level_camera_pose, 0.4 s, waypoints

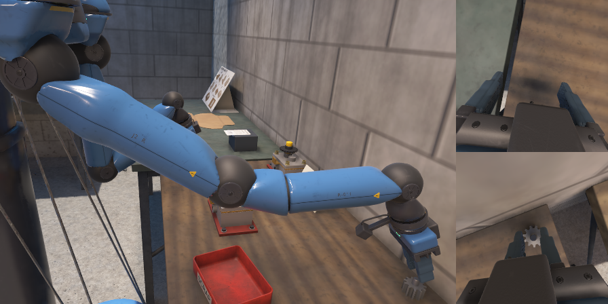R 429 452 532, 42 91 2, 3 0 -100, 28. L -97 437 1137, 38 89 25, 25 16 -95, 94. Base. Camera 517, 2 36 93, 100 -4 0
R607613383542591502503500400028 L476609534538589525525516405094 B500500500

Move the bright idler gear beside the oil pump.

R607619383542591501503500400028
